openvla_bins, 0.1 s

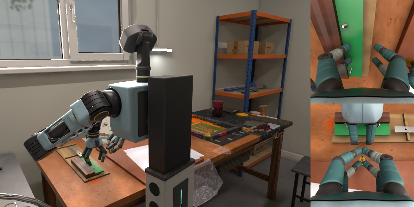R -243 248 1235, -50 83 -23, -63 -17 76, 0, tips 19 -7 130, 19 7 130, -19 8 131, -19 -8 131. L -318 301 1185, -1 98 20, 78 -12 62, 52, tips 19 34 131, 19 -34 131, -19 -34 131, -19 34 131. Base. Camera 574, 0 -98 -21

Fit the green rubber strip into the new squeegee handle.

128 128 128 128 128 128 0 128 128 128 128 128 128 128 128 128 128 128 128 127 122 128 128 128 128 119 128 128 128 128 128 128 128 128 128 128 128 128 128 128 128
